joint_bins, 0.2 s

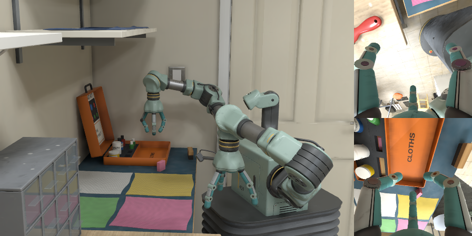R joints 15 120 -5 86 -108 129 -7, 289 -579 148, -1 -1 -100, -71 70 0, 52, tips 0 -34 146, 30 17 147, -30 17 147. L joints 139 52 -96 125 -90 124 -68, 302 238 132, 0 -1 -100, -17 -99 1, 142, tips 0 82 147, 71 -41 147, -71 -41 147. Torso joints 156. Base. Camera 867 1370 643, -33 -92 -21, -94 33 0

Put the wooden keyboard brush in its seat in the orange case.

126 129 132 131 129 128 132 94 128 128 128 128 128 128 128 128 128 128 132 126 128 126 129 123 255 128 128 128 128 128 128 128 128 128 128 127 126 128
